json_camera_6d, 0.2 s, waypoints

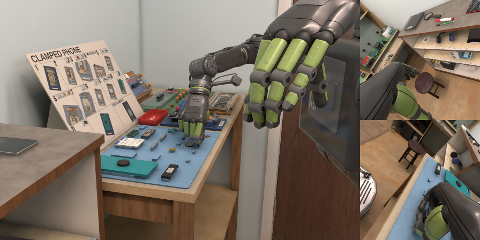R 54 68 1081, 0 96 29, -27 28 -92, 0, tips 17 35 106, 19 55 108, 6 44 69, -10 40 61, -21 39 55. L 126 -17 442, -1 96 29, 81 -16 56, 96, tips 15 12 123, 21 -106 124, 4 -106 125, -13 -107 122, -28 -104 102. Base. Camera 388, 1 -96 -29
{"right": {"position": [0.054, 0.068, 1.081], "rotation": [0.962, 0.076, -0.264, -0.274, 0.276, -0.921], "gripper": 0.000, "thumb": [0.017, 0.035, 0.106], "index": [0.019, 0.055, 0.108], "middle": [0.006, 0.044, 0.069], "ring": [-0.010, 0.040, 0.061], "little": [-0.021, 0.039, 0.055]}, "left": {"position": [0.126, -0.017, 0.442], "rotation": [-0.586, -0.237, 0.775, 0.810, -0.159, 0.564], "gripper": 0.096, "thumb": [0.015, 0.012, 0.123], "index": [0.021, -0.106, 0.124], "middle": [0.004, -0.106, 0.125], "ring": [-0.013, -0.107, 0.122], "little": [-0.028, -0.104, 0.102]}, "base": [0.000, 0.000, 0.000]}

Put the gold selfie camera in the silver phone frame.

{"right": {"position": [0.054, 0.036, 1.082], "rotation": [0.958, 0.079, -0.275, -0.286, 0.274, -0.918], "gripper": 0.000, "thumb": [0.018, 0.039, 0.104], "index": [0.019, 0.052, 0.106], "middle": [0.006, 0.044, 0.065], "ring": [-0.010, 0.040, 0.059], "little": [-0.021, 0.040, 0.052]}, "left": {"position": [0.126, -0.017, 0.442], "rotation": [-0.584, -0.232, 0.778, 0.812, -0.159, 0.562], "gripper": 0.096, "thumb": [0.015, 0.012, 0.123], "index": [0.021, -0.106, 0.124], "middle": [0.004, -0.106, 0.125], "ring": [-0.013, -0.107, 0.122], "little": [-0.028, -0.104, 0.102]}, "base": [0.000, 0.000, 0.000]}
